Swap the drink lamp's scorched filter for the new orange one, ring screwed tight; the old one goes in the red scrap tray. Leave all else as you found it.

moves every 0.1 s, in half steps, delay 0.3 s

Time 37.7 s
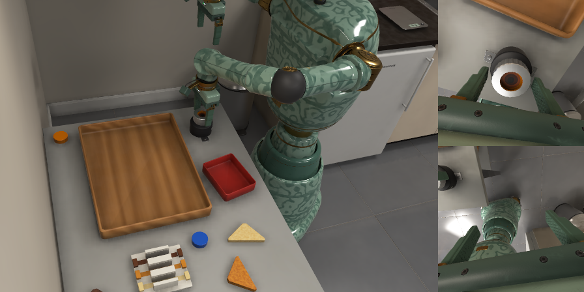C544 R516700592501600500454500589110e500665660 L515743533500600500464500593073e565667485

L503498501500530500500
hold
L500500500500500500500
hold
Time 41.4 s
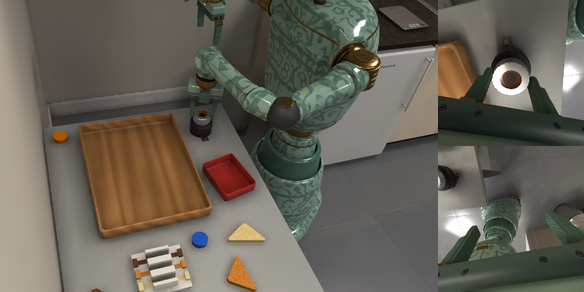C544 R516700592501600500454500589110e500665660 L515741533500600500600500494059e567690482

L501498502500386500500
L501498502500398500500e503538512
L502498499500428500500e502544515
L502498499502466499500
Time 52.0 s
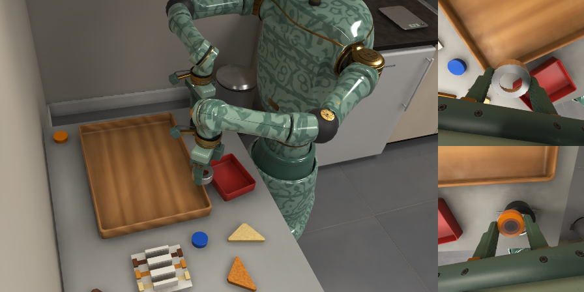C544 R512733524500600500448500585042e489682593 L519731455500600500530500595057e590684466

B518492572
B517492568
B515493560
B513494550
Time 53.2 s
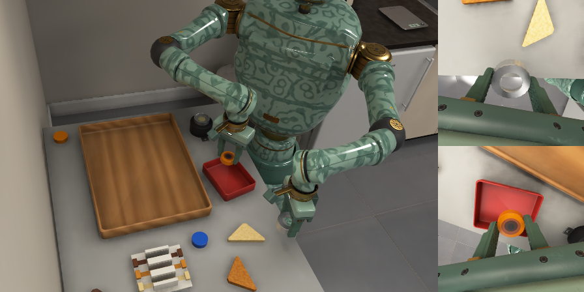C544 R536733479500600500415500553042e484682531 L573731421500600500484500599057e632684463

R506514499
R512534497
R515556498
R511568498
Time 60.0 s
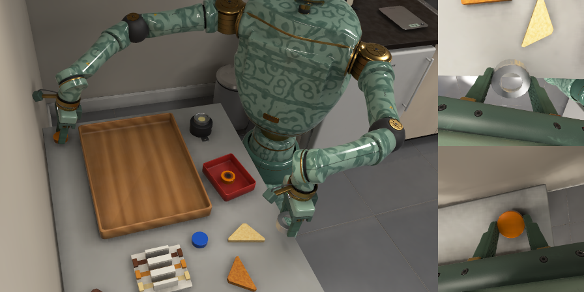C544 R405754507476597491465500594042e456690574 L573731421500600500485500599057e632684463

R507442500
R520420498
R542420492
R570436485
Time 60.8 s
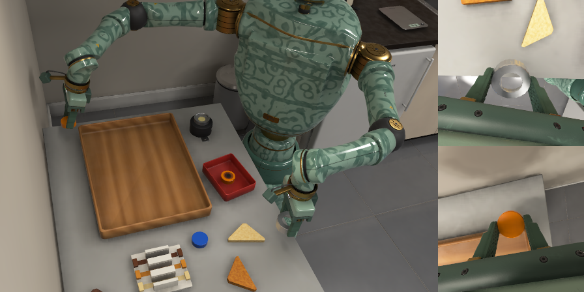C544 R414735506476597491465500594042e454681578 L573731421500600500485500599057e632684463

R606500475499490498500
R609500476502484499500
R609500476502480499500
R608500474499480498500
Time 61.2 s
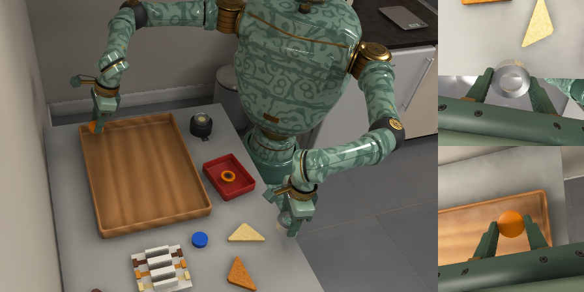C544 R436733501475596490463500593042e454681579 L573731421500600500485500599057e632684463

R606500475499480498500
R606500475501480497500
R606500475501480497500
R606500475499482498500
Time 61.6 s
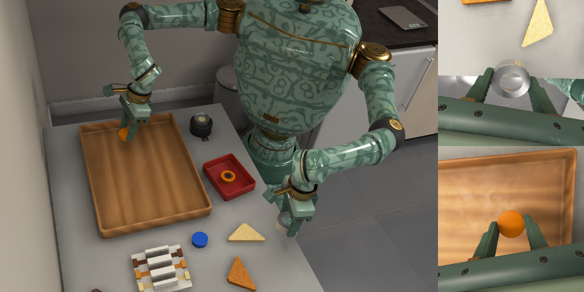C544 R462733495477596487450500587042e455681573 L573731421500600500485500599057e632684463

R606498475500482500500
R606498475500480500500
R604498476499480498500e534506439
R605500478499480498500e538508438
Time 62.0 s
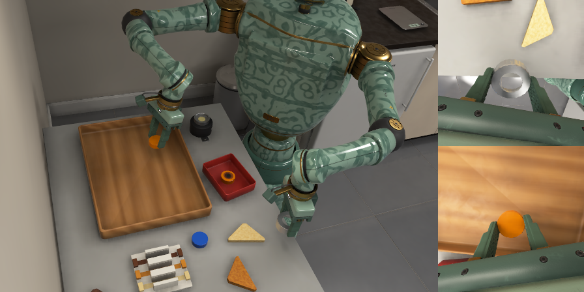C544 R485733490479597484438500579042e459681563 L573731421500600500485500599057e632684463

R604500476499480498500e545504434
R604498476500482500500e551502433
R604498476500482500500
R606498475499480498500
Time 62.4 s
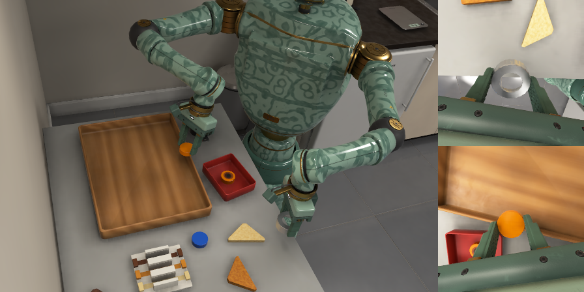C544 R505733485482597481428500570042e466681549 L573731421500600500485500599057e632684463

R603498477499482498500
R598498478499486498500
R586498480500492500500
R565500488500496500500e549506469
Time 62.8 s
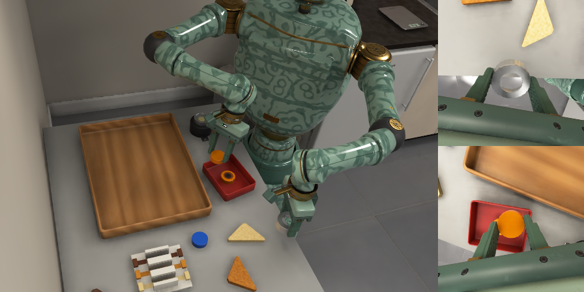C544 R531733479485597479418500557042e478681535 L573731421500600500485500599057e632684463

R538500494
R515498498
hold
hold
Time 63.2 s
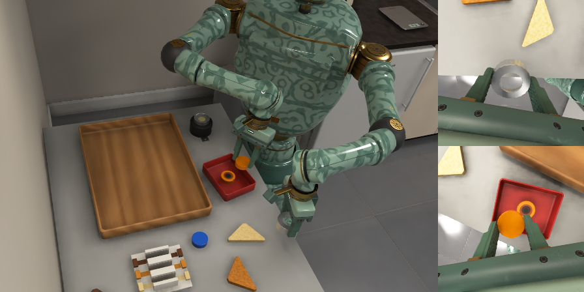C544 R547733476486597479415499553042e492681526 L573731421500600500484500599057e632684463

hold
hold
hold
R499500503
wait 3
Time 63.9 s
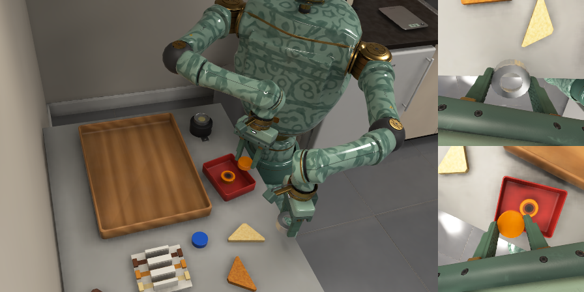C544 R548733476486597478415500553042e493681525 L573731421500600500485500599057e632684463

B499500497
B497502488
B494504475
B491505462
B488507450
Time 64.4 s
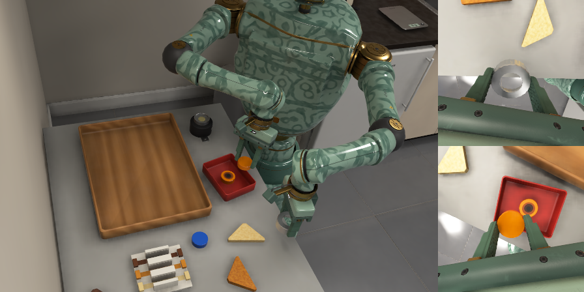C544 R548733476486597478415500553042e493681525 L572731421500600500485500599057e631684463

B485509441
B484510434
B483511429
B482511425
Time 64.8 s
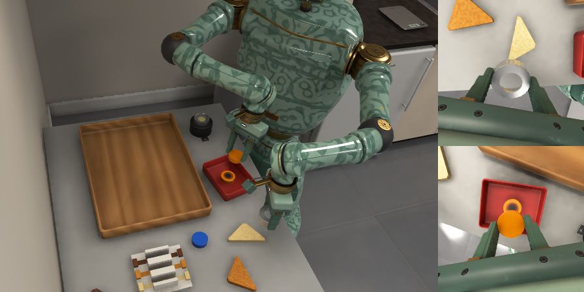C544 R540733484484597480421500562042e491681539 L558731427500600500496500600057e622684462

B482511425
B483511427
B484510432
B485509439
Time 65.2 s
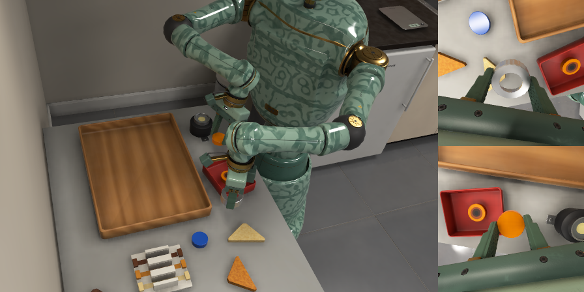C544 R527733502480597484436500577042e491681566 L534731442500600500517500599057e603684463

B487508448
B490506459
B493504471
B496502485
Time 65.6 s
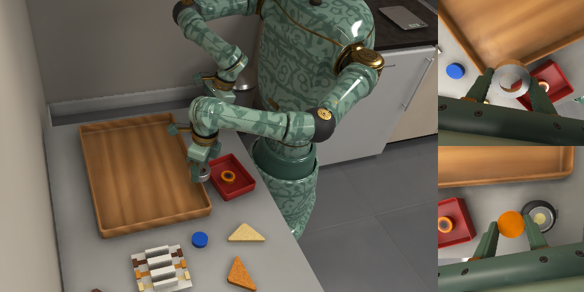C544 R519733522477597488454500589042e497681592 L513731462500600500537500593057e585684468

hold
hold
hold
hold
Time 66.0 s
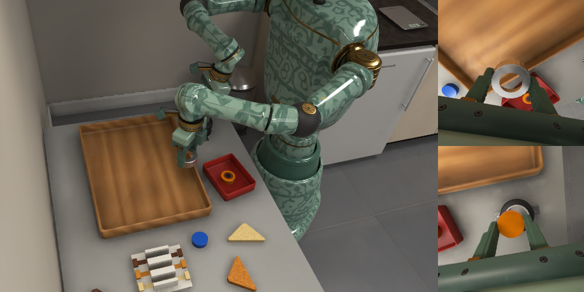C544 R517733531476597490462500593042e501681603 L505731472500600500545500589057e577684471

hold
R500508507
R495518512
R495522512
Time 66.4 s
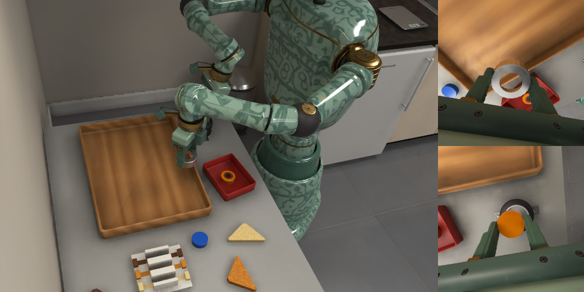C544 R517733531476597490462500593042e501681603 L505731472500600500545500589057e577684471

R498522508
R500514504
hold
hold
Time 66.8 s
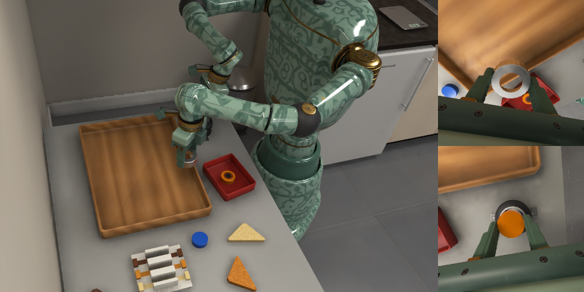C544 R516737533476597490462500592042e500683605 L505731472500600500545500589057e577684471

hold
R500504500
R500508500
R500512500
R500512500
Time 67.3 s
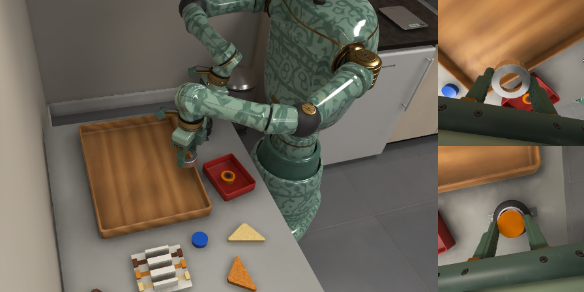C544 R516738533476597490462500593042e500684605 L505731472500600500545500589057e577684471

R500512500e500498500
R501510502e498492501
Re498494501
hold
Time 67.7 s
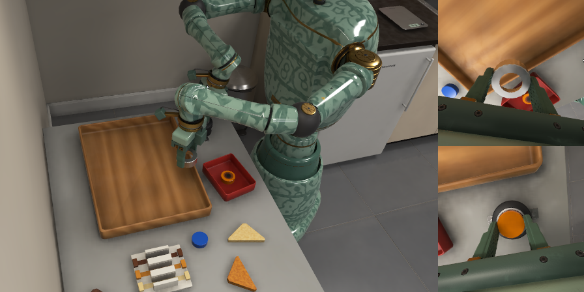C544 R515741533476597490462500593042e500686605 L505731472500600500545500589057e577684471

hold
R501502502500500500524
R501500502
R502484499
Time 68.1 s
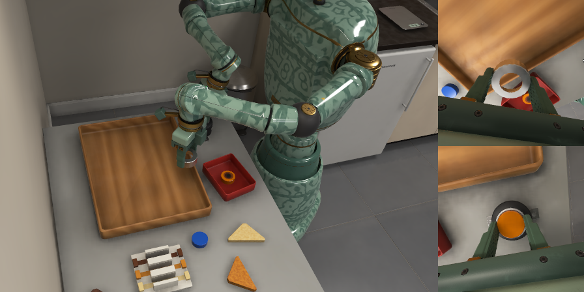C544 R515742533476597490462500593042e500684605 L505731472500600500545500589057e577684471

R498462501 L502498503
R495444515500502500500 L505498520500496500500
R484434532500506500500 L508498542500494500500
R469446558500510500500 L513498566500490500500
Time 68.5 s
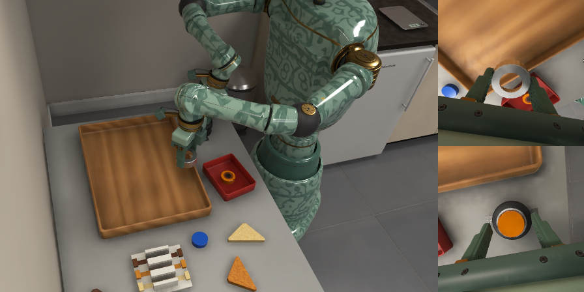C544 R515740533476597490462500593066e500684605 L505731472500600500545500589057e577684471

R454464580500512500500 L518498587500486500500
R449474592500512500500e477494596 L518500598502486499500
R449478595500512500500e484496600 L518500603502486499500
R448482593502512499500 L518500603502486499500
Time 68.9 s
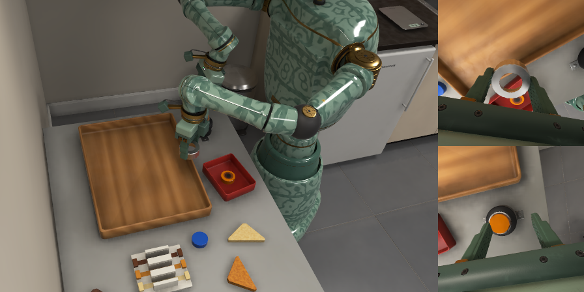C544 R512729539475596491466500594066e497675612 L506731480500600500541501591057e578685471

R448480593502514499500 L521498599502484499500
R447480596502514499500 L520498602502484499500
R448480593501514502500 L519500600500486500500
R450482589501514502500 L517502597500486500500
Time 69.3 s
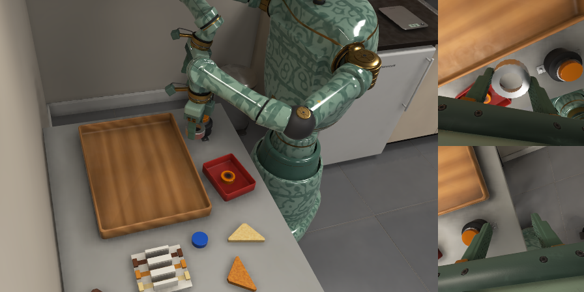C544 R499723562475597493475501597066e494673633 L510731505500600500529500596057e576688473

R454482584502512499500 L516504588502486499500
R463486568502510499500 L514514564502488499500
R474490547501508502500 L508522537500492500500e491532521
R488494523 L504522514500492500500e499534514
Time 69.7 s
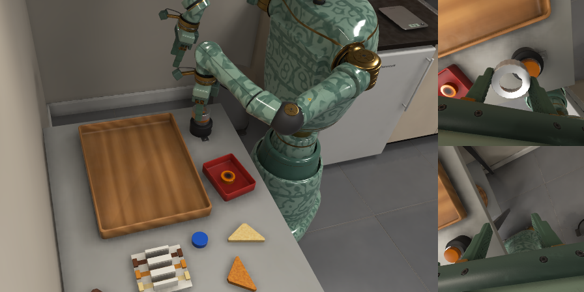C544 R487719581474597495485501599066e496671654 L514732526500600499518501598057e570691480

L502518503503492501500e502528508
Le504516502
L501502497500498500500
hold
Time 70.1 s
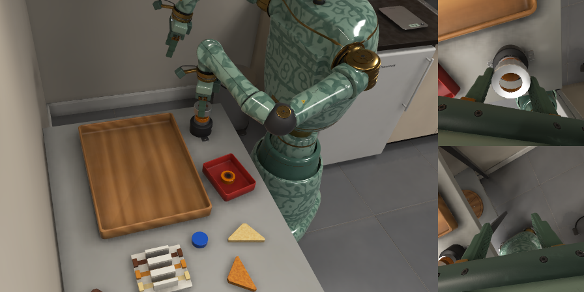C544 R482717590474596497490501599066e499670664 L515736533500600500511500599057e567697485

hold
L500508500
L500520500
L501524502
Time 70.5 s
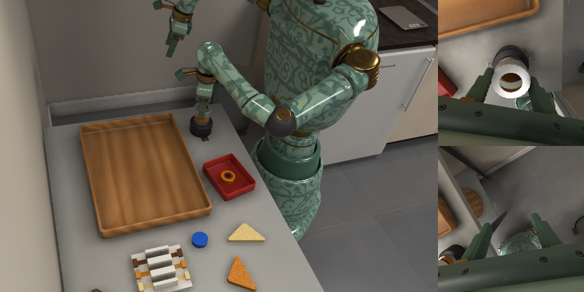C544 R482718590474596497490500599066e499670664 L515737533500600500510500600057e567699486

L503520501
L502516499
L500512500
L500510500
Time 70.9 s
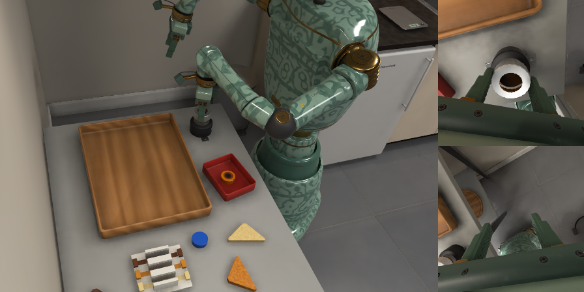C544 R482718590474596497490500599066e499670664 L515741533500600500510500600057e568702486

L501508502
L500504500
hold
hold
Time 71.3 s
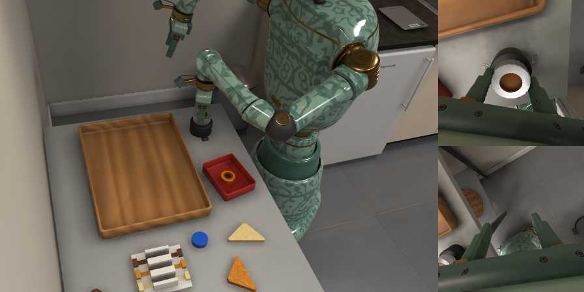C544 R482717590474596497490500599066e499670664 L515744533500600500510500600057e569704486

L500504500500536500500
L501504502498572501500
L501504502498598501500
L501504502498612501500
L500504500498620501500
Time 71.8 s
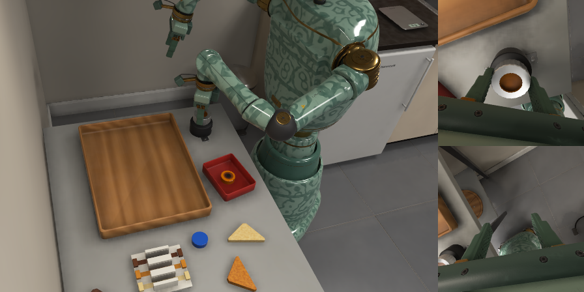C544 R483717590474596497490500599066e499670664 L515744533500600500528500596057e569703486

L500504500498622501500
L500504500498620501500
L500504500499618503500
L500504500499620503500
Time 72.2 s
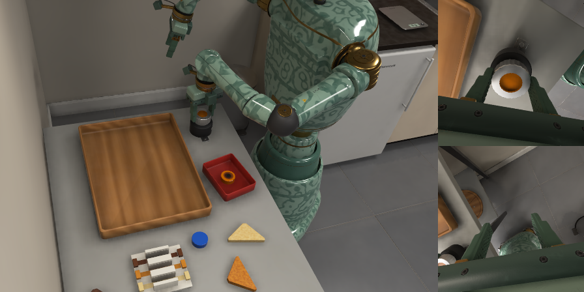C544 R483717590474596497490500599066e499670664 L515744533500600500590499544057e568696484

L500504500499620503500
L498504501499620503500
L498504501499620503500
L498504501499620503500
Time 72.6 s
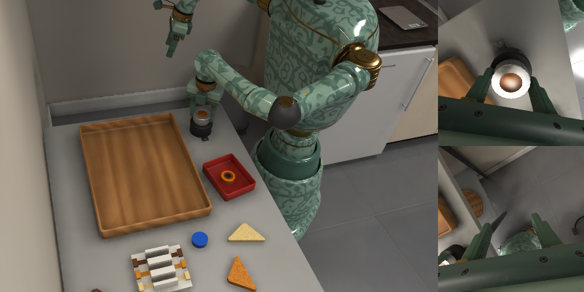C544 R483717590474596497490500599066e499670664 L515744533501600500591499458057e567689483

L498504501499620503500
L498504501501620502500
L498504501501620502500
L498504501501622502500
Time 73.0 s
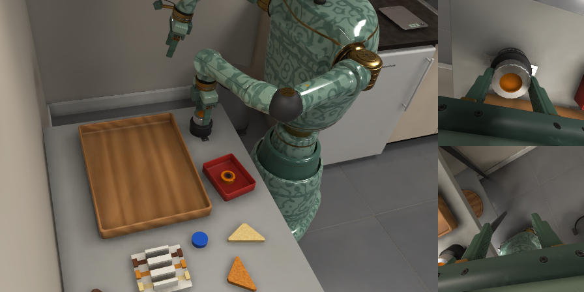C544 R483717590474596497490500599066e499670664 L516744533501600500535499406057e567682483

L498504501501620502500
L499504503501620502500
L499504503501620502500
L499504503501620502500
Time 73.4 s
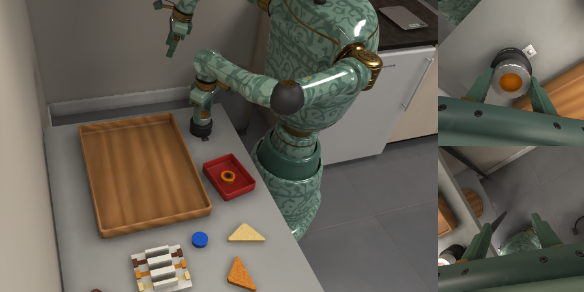C544 R483717590474596497490500599066e499670664 L515744532501600499440500420057e566677483

L499504503501620502500
L499504503500620500500e499492503
L499504503500620500500
L499504503500620500500
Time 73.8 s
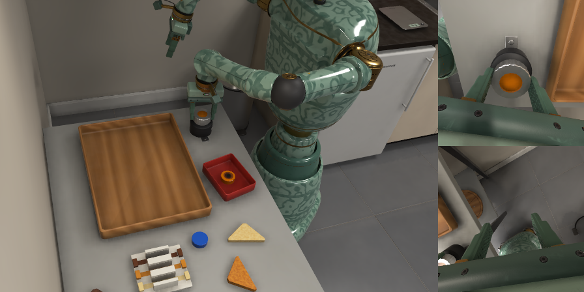C544 R483717590474596497490500599066e499670664 L515744532500600500400500497057e566672484

L499504503500620500500
L499504503500620500500
L499504503500620500500
L499504503500606500500
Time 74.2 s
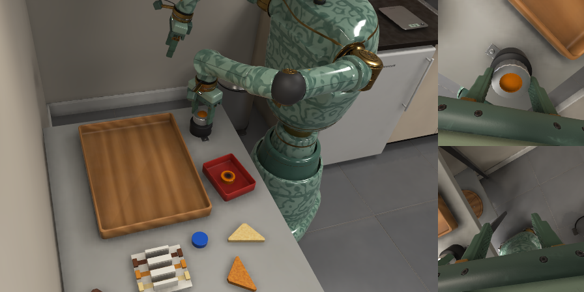C544 R483717590474596497490500599066e499670664 L515744532500600500427500568057e566669485

L499504503500586500500
L499504503500552500500
hold
hold
